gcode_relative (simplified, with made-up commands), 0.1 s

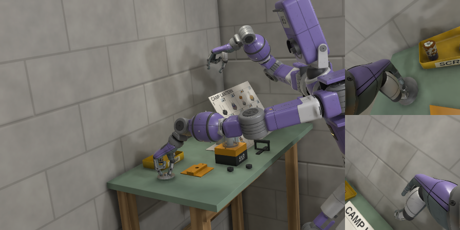R 465 -394 381, 32 -11 -94, 89 -30 34, 28, tips 16 17 124, 15 77 126, 6 44 74, -10 40 66. L 731 16 25, 0 0 -100, -100 9 0, 9, tips 15 -30 124, 15 -64 125, 6 -44 74, -10 -40 66. Base. Camera 588 1597 643, 5 -97 -23, -99 -3 -11

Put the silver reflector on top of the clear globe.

T1 G91 G1 X0.0 Y0.0 Z0.0 A0.0 B0.0 C0.0 S28.0
T2 G91 G1 X0.0 Y0.0 Z0.0 A0.0 B0.0 C0.0 S5.1
T2 M100 (thumb) 0.0 -1.2 -0.5
T2 M100 (index) -0.2 2.3 -0.7
